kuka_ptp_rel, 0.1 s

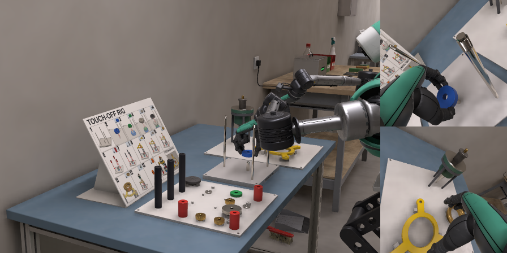R joints 91 66 -78 125 -127 96 -92, 487 -262 137, 0 0 -100, 83 -56 0, 96, tips 15 -12 123, 21 106 124, 4 106 125, -13 107 122, -28 104 102. L joints 87 31 -83 108 46 -79 68, 522 3 82, 0 1 -100, -99 17 0, 43, tips 15 -17 124, 24 -75 126, 6 -75 125, -11 -43 56, -22 -42 51. Torso joints 224. Base. Camera -87 1592 587, 46 -86 -24, -88 -47 1

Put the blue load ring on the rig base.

R: PTP_REL {A1 0.00, A2 -0.02, A3 -0.01, A4 -0.07, A5 0.00, A6 -0.03, A7 -0.03}
L: PTP_REL {A1 -0.13, A2 -0.08, A3 -0.09, A4 -0.15, A5 -0.15, A6 0.13, A7 0.01}
L: GRIP(28.6)
